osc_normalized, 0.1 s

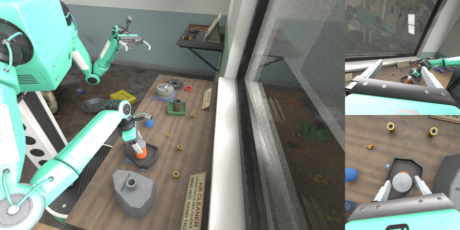R 426 -252 822, 28 -1 -96, 0 -100 1, 68. L 449 105 1117, 44 -90 -7, -89 -44 14, 110. Camera 478 -768 1414, 13 75 -64, 99 -15 2

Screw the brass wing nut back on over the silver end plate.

[0.003, -0.001, 0.031, 0.000, 0.000, 0.000, -0.23, 0.000, 0.000, 0.000, 0.000, 0.000, 0.000, -1.00]
